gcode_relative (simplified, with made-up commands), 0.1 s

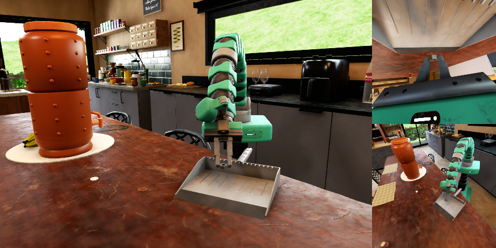R 812 -76 81, 67 3 -74, -4 100 0, 21. Camera 1514 -84 349, -97 -13 -22, -13 99 -2

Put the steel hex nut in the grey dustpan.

G91 G1 X-0.1 Y-0.2 Z-5.4 A0.0 B0.0 C0.0 S17.6
